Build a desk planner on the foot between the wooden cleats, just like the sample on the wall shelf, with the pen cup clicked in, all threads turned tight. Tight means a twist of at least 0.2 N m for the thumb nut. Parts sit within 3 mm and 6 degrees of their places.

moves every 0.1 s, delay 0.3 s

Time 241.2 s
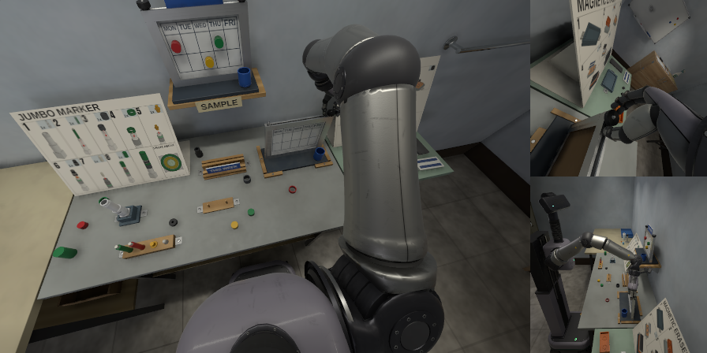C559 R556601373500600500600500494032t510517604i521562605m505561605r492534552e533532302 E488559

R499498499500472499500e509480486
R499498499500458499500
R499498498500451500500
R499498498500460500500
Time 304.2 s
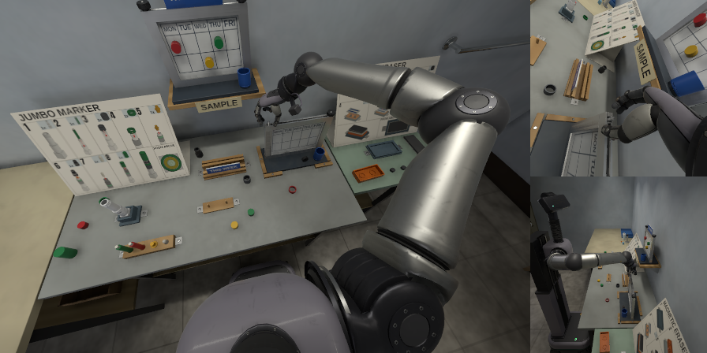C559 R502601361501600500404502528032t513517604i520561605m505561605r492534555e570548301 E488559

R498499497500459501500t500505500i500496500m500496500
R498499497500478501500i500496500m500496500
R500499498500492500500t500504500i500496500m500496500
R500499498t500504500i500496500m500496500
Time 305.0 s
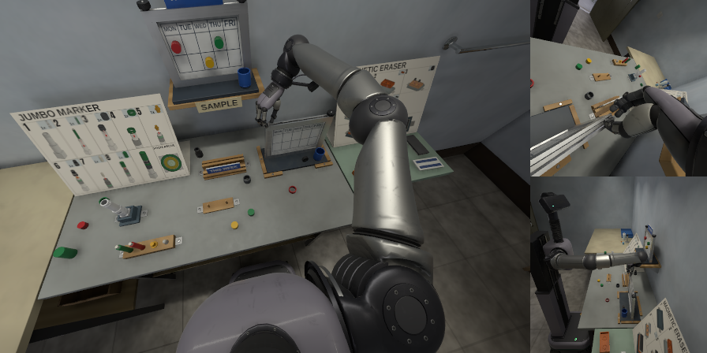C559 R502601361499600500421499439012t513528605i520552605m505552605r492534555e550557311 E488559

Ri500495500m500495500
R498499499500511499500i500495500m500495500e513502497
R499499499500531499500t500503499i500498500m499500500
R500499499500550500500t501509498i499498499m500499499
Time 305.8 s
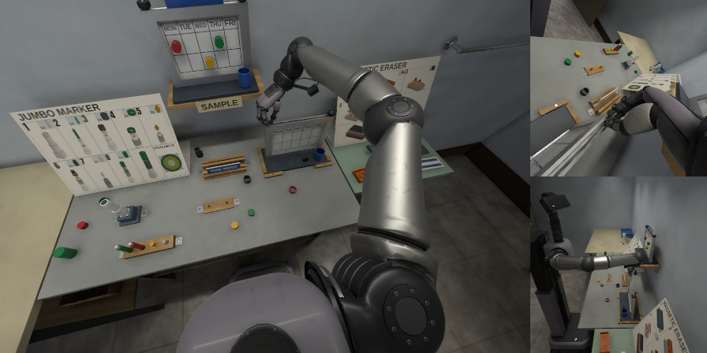C559 R502601361501600500404501472000t513532604i520544605m505544605r492534555e563554306 E488559

R495497498501562502500m500497499r500500498
R493497499501561502500r500500498
R494498499501561501500r500500498e442423472
R495497500501562501500r500500498e411423469
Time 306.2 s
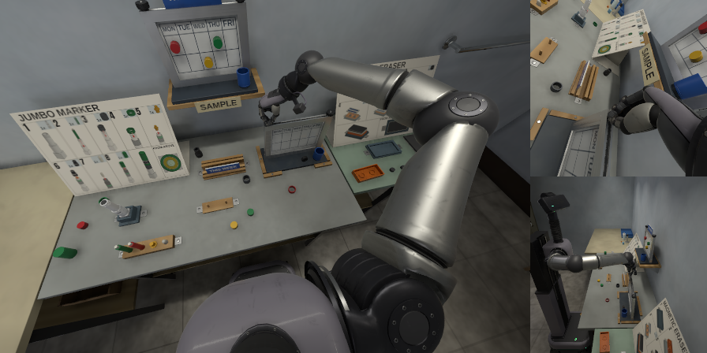C559 R502602361502600499407502536000t511537603i518539603m504539602r492534552e570546300 E488559

R498497501501563500500r500500498
R498496502502565500500r500501498
R499496503502566499500m501496498e403483476
R499496504502566499500e421501486
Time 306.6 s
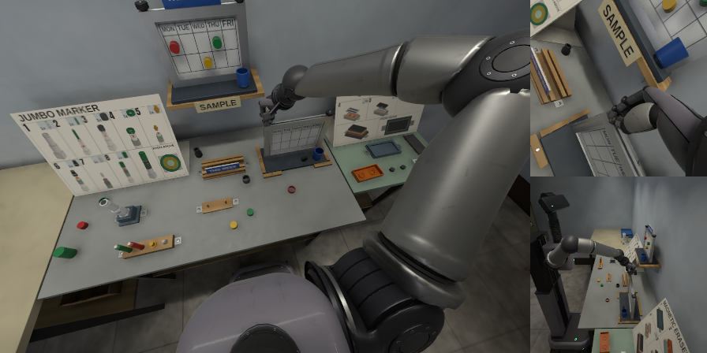C559 R501602360500600498459502591000t510537603i518539602m504540602r492534550e547518289 E488559

R499497504502566499500r500501499e437513497
R499497503501566499500t503515493e449521506
R499498502501566499500t502505497i500503501m500503500r500500502e464527517
R499498502500557499500t501489501i502515502m501514502r500498505e482527523
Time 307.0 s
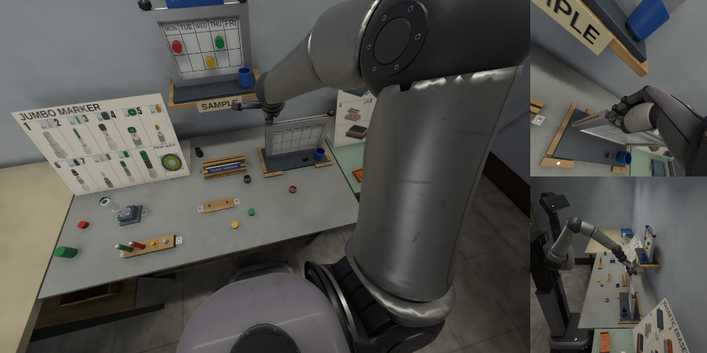C559 R503601361499600499532502595000t512538603i519540603m505540603r492535548e521515283 E488559

R500498501500531499500t500481501i502519502m500519502r500498507e498516518
R501498500500503499500t500479502i501517502m500519503
R500499499500484499500t500488501i500512501m499512501r500500504
R499499498500476499500i500506500m499504500
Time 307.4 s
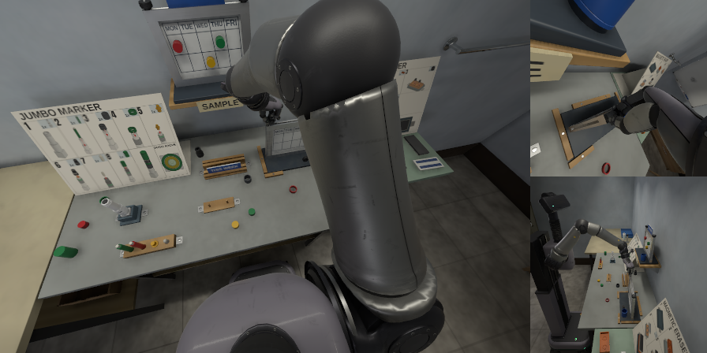C559 R503601361499600500586501552001t513533603i520546604m506547603r492534551e513523289 E488559

R498499498500474499500i500502500
R499500499500473500500t500509500i500495500m500495500e517488494
R499500499500473500500t500507500i500495500
R500500499500475500500t500506500i500495500m500495500
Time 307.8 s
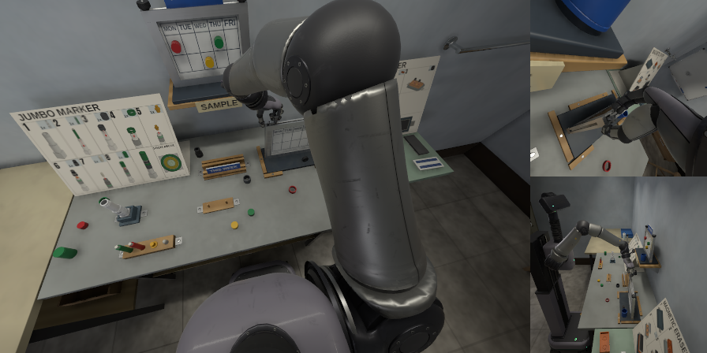C559 R502601361500600500580500561032t513517605i520561605m505562605r492534556e515521288 E488559

R499499499500483500500t500504500i500495500m500495500
Rt500504500i500495500m500495500
R499499499t500504500i500495500m500495500
Rt500505500i500495500m500495500
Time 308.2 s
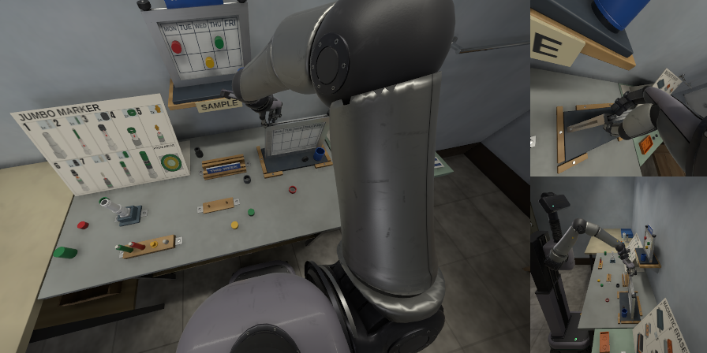C559 R502602361500600500558500582021t513524605i520557605m505557605r492534556e520517286 E488559

Rt500505500i500495500m500495500
Rt500505500i500495500m500495500
Rt500505500i500494500m500495500
Rt500505500i500494500m500495500
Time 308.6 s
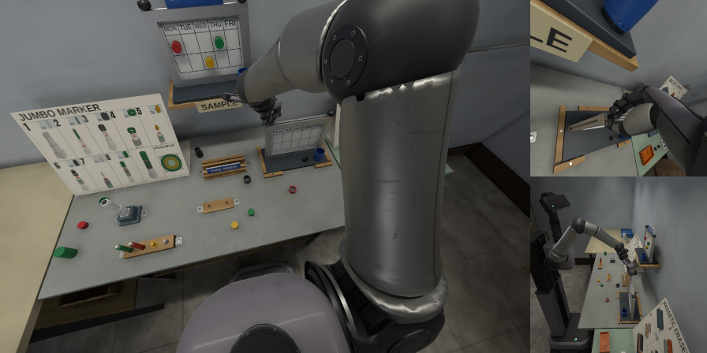C559 R502602361500600500551500586008t513529605i520550605m505550605r492534556e522516285 E488559

R500499500t500503500i499497500m500498500
Rt500507497i499497498m500497498r500500499
Rt501510495i498496497m500496497r500500497
hold
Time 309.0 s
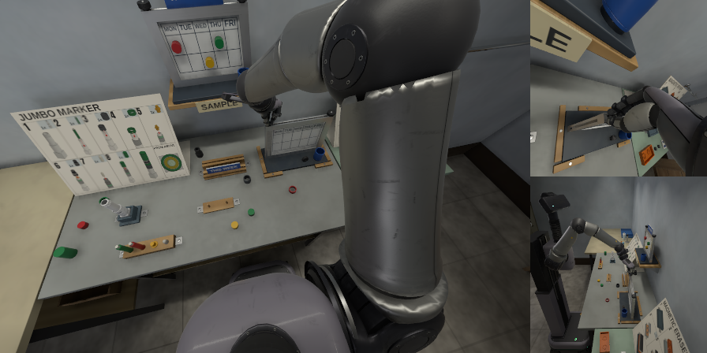C559 R502601361500600500551500586000t513534605i521544606m505546606r492534556e522516285 E488559

Rt501512496i499498498m500496498
Rt501513495i500499499m500495498r500500498
Rt501514494i500497499m499495498r500500498
R501497501t501513494i500498499m499497498r500500498
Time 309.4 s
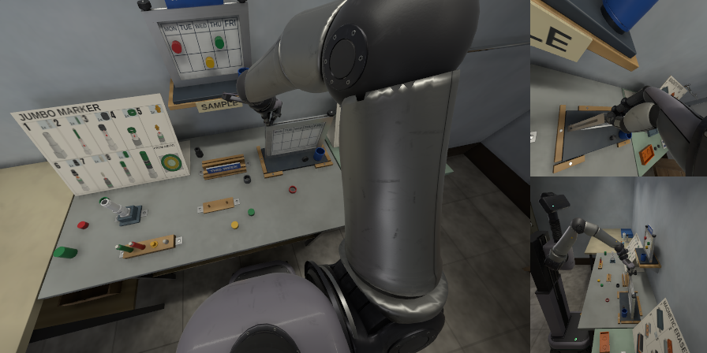C559 R502602361500600499551500586000t513535604i519539604m505544604r492534554e522516285 E488559

R501495501t501512495r500500498
R501491501t501509497i499499500r500500498
R501487501t501508497m501500500r500500498
R501486501i499499500m501501501r500501498
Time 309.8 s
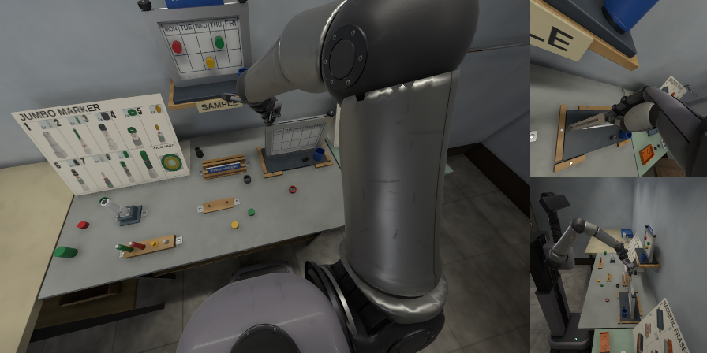C559 R502602361500600499551500586000t512537604i519540604m504540603r492534551e522516285 E488559

R501488501t501507498
R500493500t500504499
Rt500505498i500498499r499501499
Ri500497499
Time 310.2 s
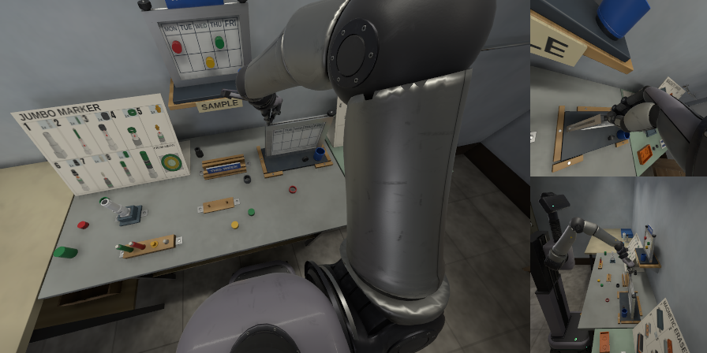C559 R502598361500600500551500586000t513538603i519542605m505542603r492534549e523515284 E488559

hold
hold
Rt500504499i499498499
Rt500495500i500504500m500507501r501500502
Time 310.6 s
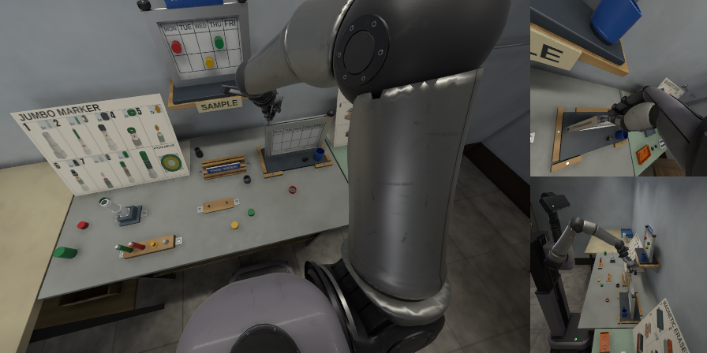C559 R502597361500600500551500586000t513538603i520543605m505542604r491535547e523515284 E488559

Rt500483501i500514501m501517502r501499504
Rt499477501i502520501m501520502r500500506
Ri500516500m500516501r500499505
Rt500489500i499510499r500499504
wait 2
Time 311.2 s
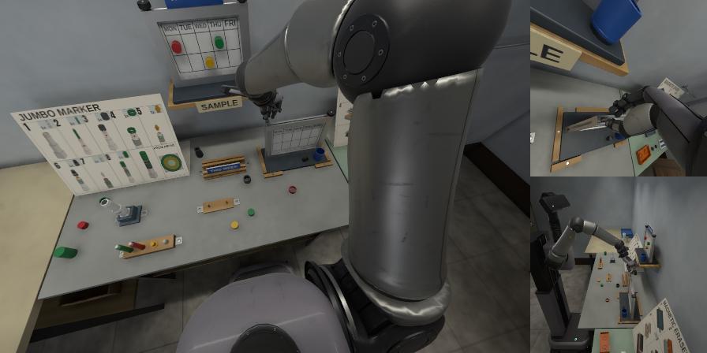C559 R502597361500600500551500586025t513521605i521559606m506559606r492535552e523515284 E488559

hold
hold
hold
hold
hold
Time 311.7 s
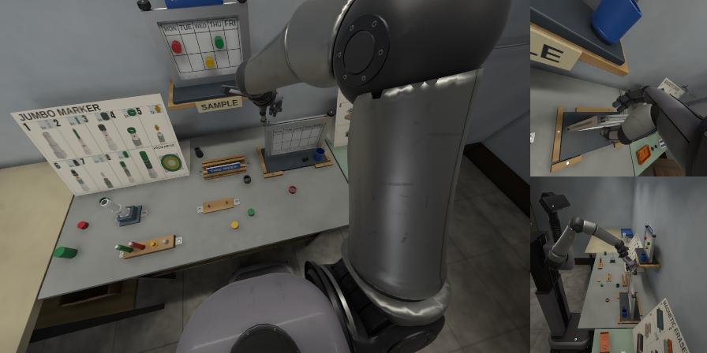C559 R502597361500600500551500586038t513514604i520565605m506565606r492534555e523515284 E488559

R500501499
R500503499
R500505499
R499508499
R499509500
R499509500
R499507500e500503503
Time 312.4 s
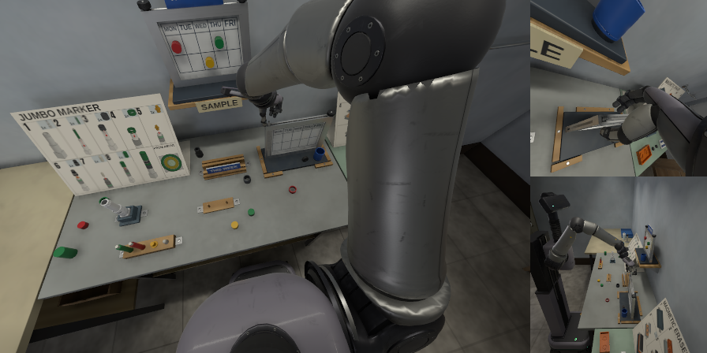C559 R503598361500600500551500586038t513514604i520565605m506565606r492534555e523515284 E488559

R500505499
hold
hold
hold
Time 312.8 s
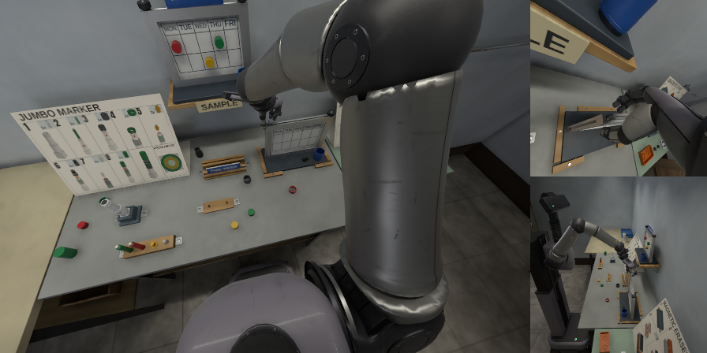C559 R502601361500600500551500586038t513514604i520565605m505565606r492534555e522516285 E488559

Rt500505500i500496500m500495499
Rt500506500i500495500m500494499
Rt500506500
Rt500505500i500495500m500495500
Rt500504500i500496500m500496500
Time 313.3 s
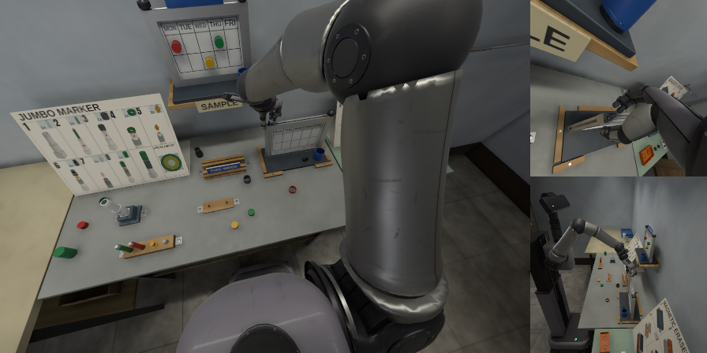C559 R503601361500600500551500586032t513517605i520562605m505561605r492534555e522516285 E488559

Rt500504500i500495500m500496500
Rt500504500i500495500m500496500
Rt500504500i500495500m500496500
Rt500504500i500495500m500496500
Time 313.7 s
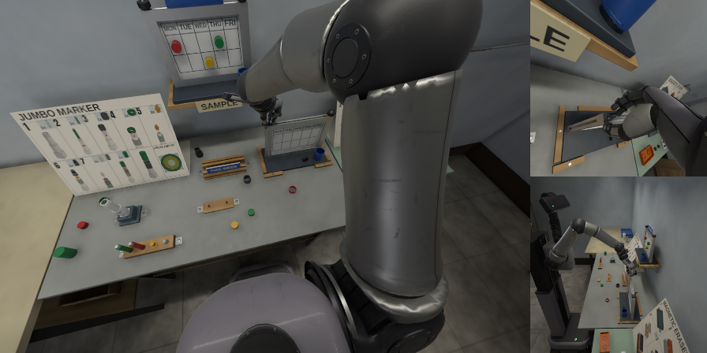C559 R503601361500600500551500586021t513523605i520557605m505556605r492534555e522516285 E488559

R499499499t500504500i500495500m500496500
Rt500505500i500495500m500496500
Rt499505500i500495500m500496500
Rt499505500i500495500m500495500
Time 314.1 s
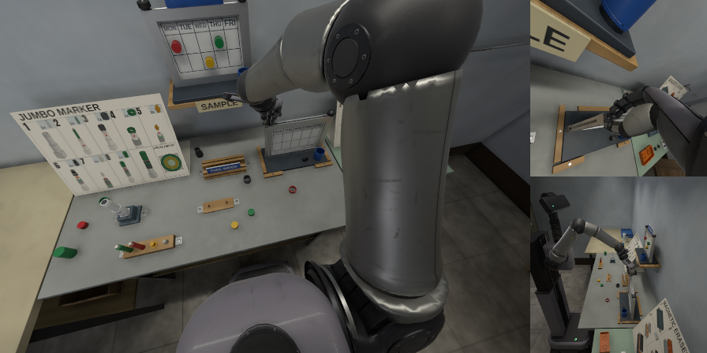C559 R503601361500600500551500586011t513527605i520550605m505551605r492534555e522516285 E488559

Rt500505500i500495500m500495500
Rt500505500i500495500m500495500
Rt501504498i499498499m500499499
Rt501510496i499496498m499497498r500500498
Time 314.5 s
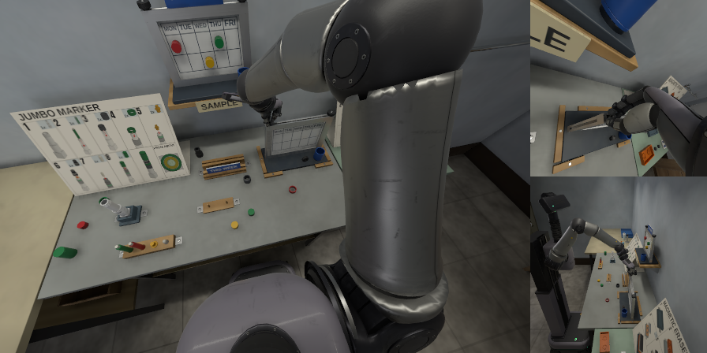C559 R502601361500600500551500586000t512533605i520545606m506545605r492534555e522516285 E488559

Rt502515493i498494497m499494496
Rt501511496i499496498m500496498r500500497
Rt501511495i499497498m500497498
Rt502512495i499497498r500500498
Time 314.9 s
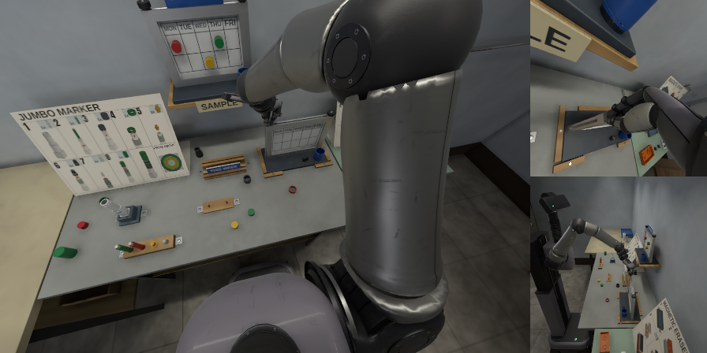C559 R502601361500600500551500586000t513535604i520542605m505544605r492534554e522516285 E488559

Rt503520490i498493497m499495497r500500498
Rt504525486i497490495m499492495r500500498
R501498501501509500500r500500498
R502498502501525500500t505525486m499493495r500500498
R501498503501540500500i496493497m498492496r500501498
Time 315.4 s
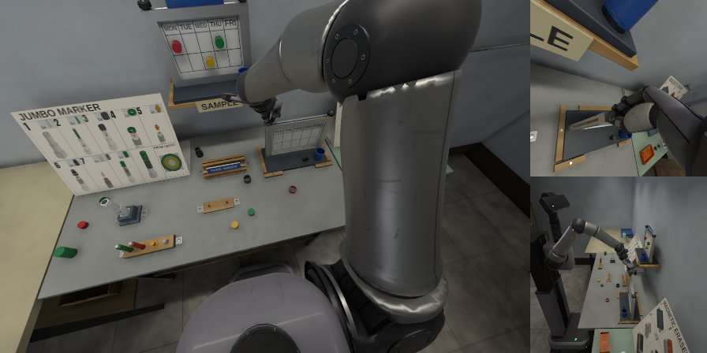C559 R502602361500600499551501586000t512537603i519540604m504540602r492534551e522516286 E488559

R500499503500548500500e475522515
R500499502500542500500t503526485i495492496r500501499
R501499502500527500500r500501499
hold
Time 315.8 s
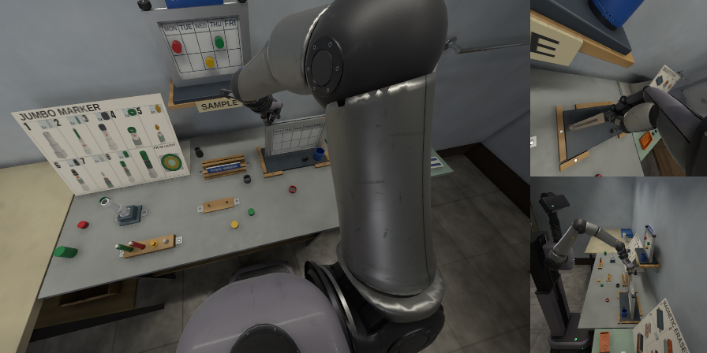C559 R502601361500600500574500568000t513537603i521538603m506539602r492534548e515520288 E488559

Rr500501499
R502499501500502500500i495492496
hold
hold
